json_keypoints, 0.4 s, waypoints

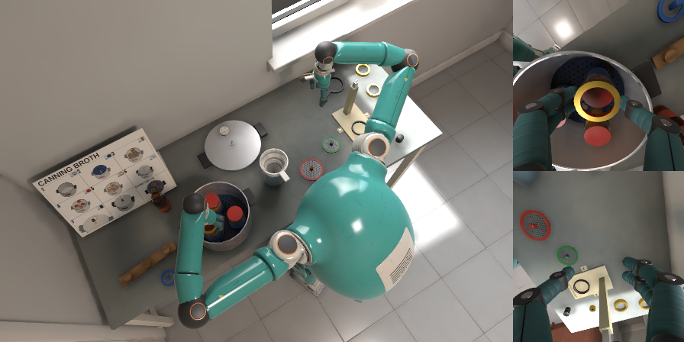R 383 -324 215, 0 0 -100, 81 -59 0, 69, tips 0 -44 145, 12 43 147, -12 43 147. L 371 323 142, 0 0 -100, 78 63 0, 56, tips 0 36 145, 12 -36 146, -12 -38 146. Base. Camera -45 428 1424, 30 -27 -92, -75 -66 -5
{"right": {"points": [383.2, -323.8, 334.6, 347.0, -297.4, 214.6, 419.3, -349.9, 214.5], "thumb": [0.0, -43.9, 145.3], "index": [11.5, 42.5, 146.5], "middle": [-11.5, 42.7, 146.6]}, "left": {"points": [370.1, 323.2, 261.7, 400.2, 347.3, 141.8, 340.8, 299.4, 141.6], "thumb": [0.0, 36.4, 144.9], "index": [11.5, -36.4, 146.4], "middle": [-11.5, -37.5, 146.3]}, "base": [0.0, 0.0, 0.000]}

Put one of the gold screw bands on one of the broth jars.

{"right": {"points": [383.0, -324.4, 334.4, 345.9, -297.5, 214.6, 419.5, -350.1, 214.2], "thumb": [0.0, -44.1, 145.3], "middle": [-11.5, 43.0, 146.6]}, "left": {"points": [371.0, 321.7, 239.0, 395.8, 341.6, 119.2, 347.3, 303.2, 118.8], "thumb": [0.0, 12.5, 138.6], "index": [11.5, -16.5, 142.5], "middle": [-11.5, -16.7, 142.4]}, "base": [0.0, -0.3, 0.000]}
